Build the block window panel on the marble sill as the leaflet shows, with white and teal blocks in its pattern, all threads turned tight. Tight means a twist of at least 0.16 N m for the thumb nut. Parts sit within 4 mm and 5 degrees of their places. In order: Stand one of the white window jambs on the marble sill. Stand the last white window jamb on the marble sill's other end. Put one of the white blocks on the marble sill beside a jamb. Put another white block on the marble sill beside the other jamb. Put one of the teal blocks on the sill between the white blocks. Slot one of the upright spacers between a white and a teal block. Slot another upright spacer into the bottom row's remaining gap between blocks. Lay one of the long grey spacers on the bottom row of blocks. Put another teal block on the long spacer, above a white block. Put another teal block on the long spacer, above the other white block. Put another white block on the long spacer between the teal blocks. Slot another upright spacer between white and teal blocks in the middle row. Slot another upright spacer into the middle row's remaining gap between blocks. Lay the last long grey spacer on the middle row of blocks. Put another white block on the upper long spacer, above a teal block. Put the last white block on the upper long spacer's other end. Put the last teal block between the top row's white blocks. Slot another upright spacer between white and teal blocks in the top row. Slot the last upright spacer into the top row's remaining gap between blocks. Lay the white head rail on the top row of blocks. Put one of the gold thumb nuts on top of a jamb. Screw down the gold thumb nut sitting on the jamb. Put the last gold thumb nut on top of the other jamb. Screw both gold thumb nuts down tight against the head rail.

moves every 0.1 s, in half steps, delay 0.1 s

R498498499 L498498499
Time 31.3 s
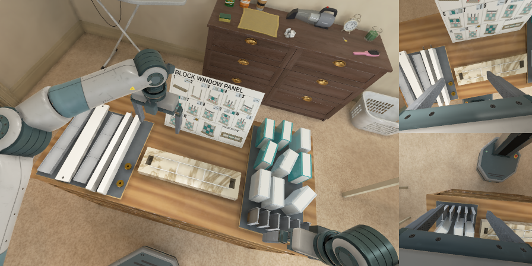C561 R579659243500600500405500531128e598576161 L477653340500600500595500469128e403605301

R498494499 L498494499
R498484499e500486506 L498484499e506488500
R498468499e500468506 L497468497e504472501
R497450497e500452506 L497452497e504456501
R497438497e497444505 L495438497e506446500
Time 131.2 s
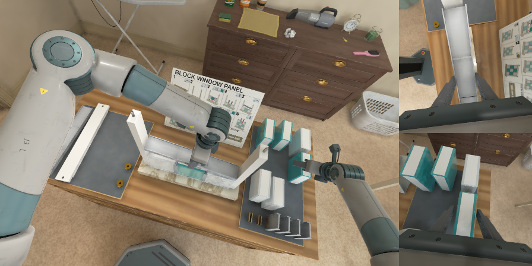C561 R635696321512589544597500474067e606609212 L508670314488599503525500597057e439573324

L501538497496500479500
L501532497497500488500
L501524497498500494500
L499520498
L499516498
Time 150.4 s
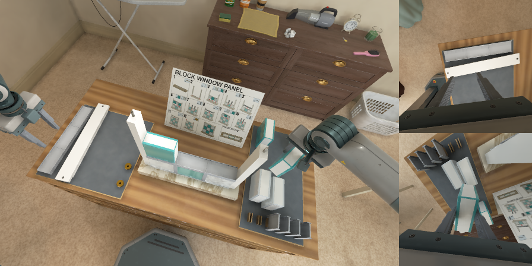C561 R598655312521596518436500577049e628586226 L375670332500600500526500597067e316597271

R438488376499538502500
R436488376499538502500
R431486380498540501500
R421484389498542501500e493480514
R406480411498544501500e477464552
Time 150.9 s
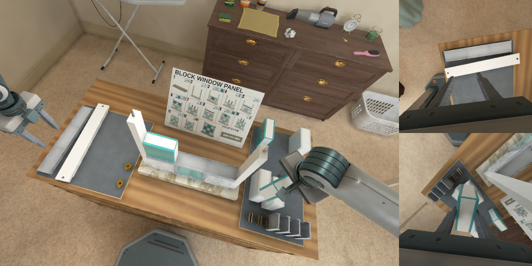C561 R584653286524596512460499592049e630584219 L375670332500600500526500597067e316597271

R390478438499546502500e461452585
R379476472499544502500e437444620
R371476497498542501500e421440639
R368474517498540501500e408442643
R368474525499538502500e399448633
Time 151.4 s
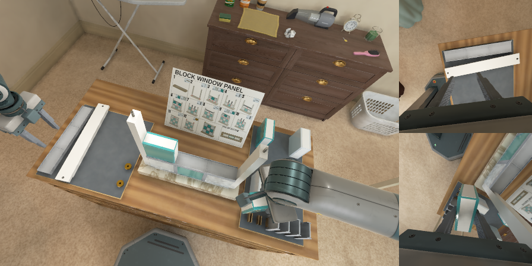C561 R562648274526596503491499600049e621574237 L375670332500600500526500597067e316597271

R369474531501538502500e394454621
R376478539501536502500e393464609
R398488560501532502500e401482595
R425500584501524502500e419502577
R463514603501514502500e447516556
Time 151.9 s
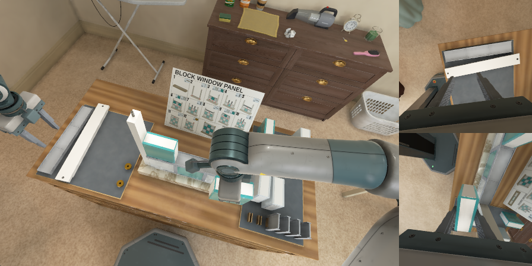C561 R535644282526596495519500598049e598564263 L375670332500600500526500597067e316597271

R493524607
R522532591502502501500
R541538568
R546534540
R543528520
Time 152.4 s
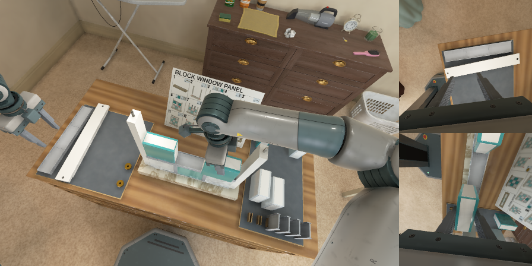C561 R532648301525597493526501597049e592569271 L375670333500600500526500597067e316597271

R528516505
hold
hold
hold
L501498498
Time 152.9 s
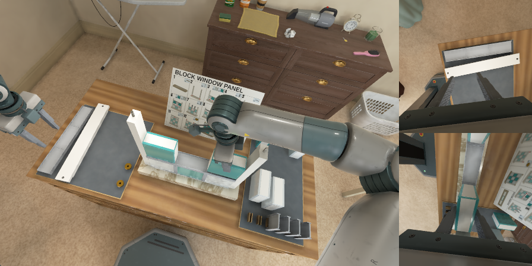C561 R538653305525597494526500597049e595573270 L375670332500600500526500597067e316597271

hold
R504502499
R506506498
R506510498
R506510498
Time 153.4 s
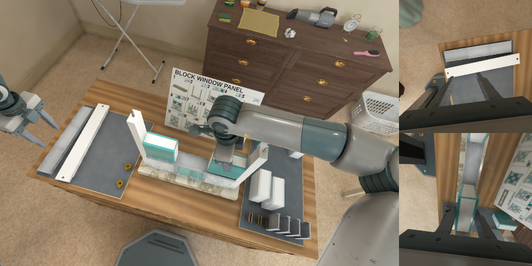C561 R538654306525597494525500597049e595573270 L375670332500600500526500597067e316597271

R504512499
R503512497
R501512498
R501510496
hold
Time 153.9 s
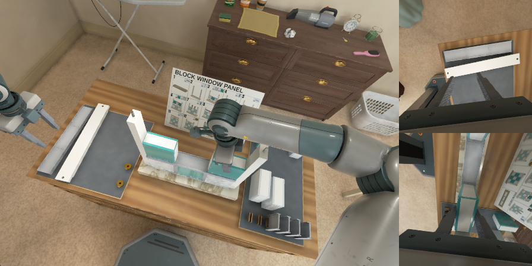C561 R539657306525597494526500597049e596575270 L375670332500600500526500597067e316597271

hold
R501500498500500500500
hold
hold
R503502497500500500516
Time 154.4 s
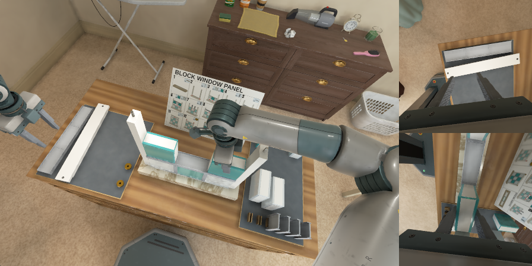C561 R539658306525597493525500597049e595576270 L375670332500600500526500597067e316597271

hold
hold
hold
R501494496
R501478496
R501454498
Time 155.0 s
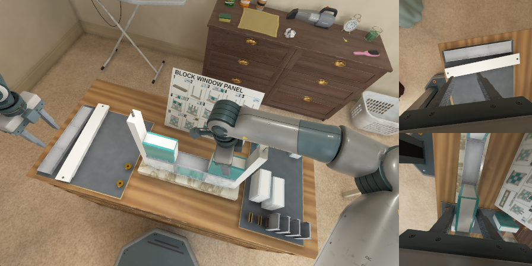C561 R539658306525596493525500597065e595576270 L375670332500600500526500597067e316597271

R501424496e494454487
R496406486500502500500
R483418451505512503500
R472444410507522504500
R474474381510532506500
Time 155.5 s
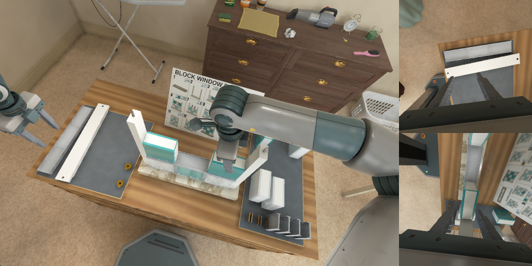C561 R537642302524597494529499596065e595567267 L375670332500600500526500597067e316597271

R491492372510536506500e535476453
R528512387510540508500e561494432
R566526406511542510500
R598538433511540510500
R617544450510536508500
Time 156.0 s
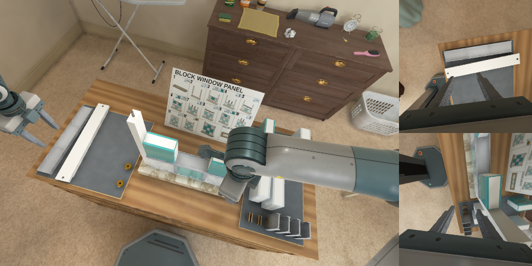C561 R541643279518598497554493584065e606563254 L375670332500600500526500597067e316597271

R625546465510534506500e596566371
R626546477510534506500e584566366
R626544498512536505500e569564372
R623542519512538505500e552560391
R616538548512538505500e533548423
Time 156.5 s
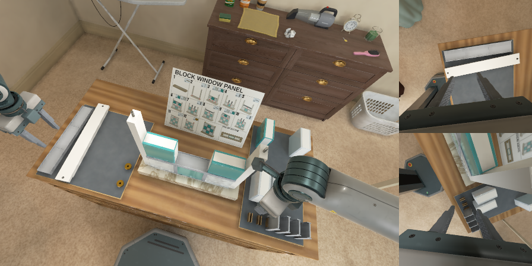C561 R568653274512599501575490566065e626577226 L375670332500600500526500597067e316597271

R608536571512536505500
R600530589512534505500
R595528599512532505500
R592526604512532505500
R590526604511534503500e494512533
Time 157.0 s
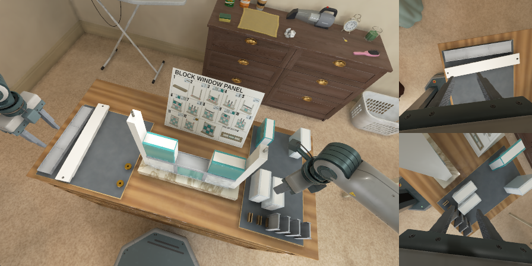C561 R590661290508600505590491543065e631586215 L375670332500600500526500597067e316597271

R590524604513534503500e491508537
R588524605513532503500
R588524605514532505500
R588524605514532505500
R588524607514534505500
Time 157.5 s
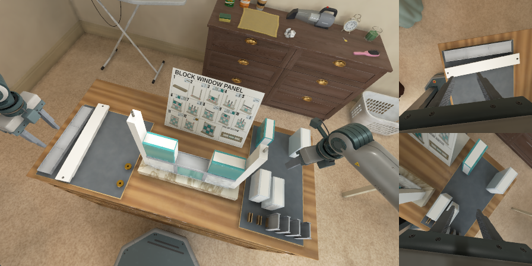C561 R610667312506599511598492519065e630589222 L375670332500600500526500597067e316597271

R588524607514534505500
R587524607514532505500e470516581
R587524607514532505500e464520584
R587522607513532503500
R586524603513532503500
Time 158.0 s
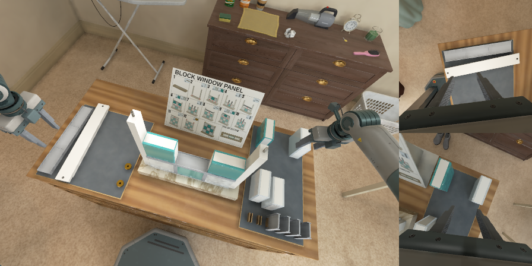C561 R630673335505598518600496493065e625593236 L375670332500600500526500597067e316597271

R577528595511530503500
R563536581509526504500
R538542556
R516542529506508498500
R501530510
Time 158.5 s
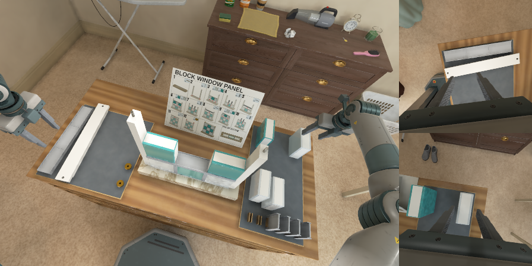C561 R645680351505597522597500475065e614602255 L375670333500600500526500597067e316597271

hold
hold
hold
hold
hold
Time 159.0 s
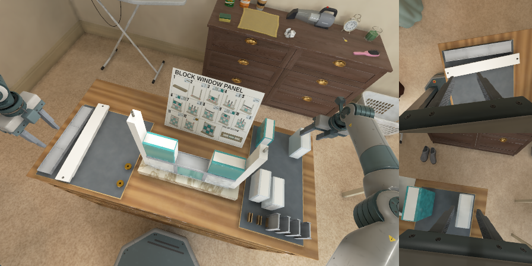C561 R644683352507597523597499474065e613604256 L375670332500600500526500597067e316597271

hold
hold
R499496498
hold
R498498499
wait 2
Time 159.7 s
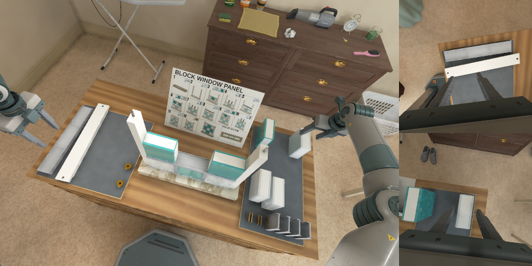C561 R644683353507597523597500474065e613604257 L375670332500600500526500597067e316597271

hold
R501514496
R499532496
R499552496501500502500
R499558498
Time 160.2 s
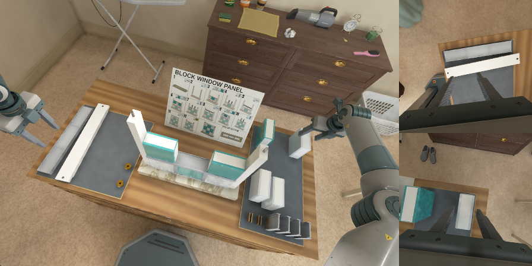C561 R644687353507597523597500474065e613605257 L375670332500600500526500597067e316597271

R501556496
R499544496
R499526496
hold
hold
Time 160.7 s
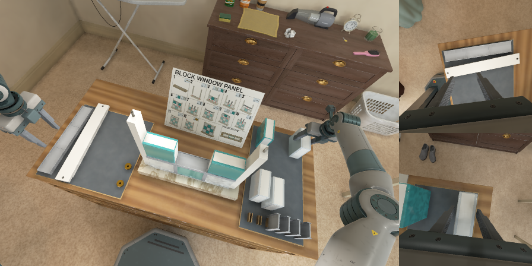C561 R644697353506597523597500474065e611612258 L375670332500600500526500597067e316597271

hold
R499498498500500500460
R499498498500500500460
R499498496500500500460
R499498496500500500490
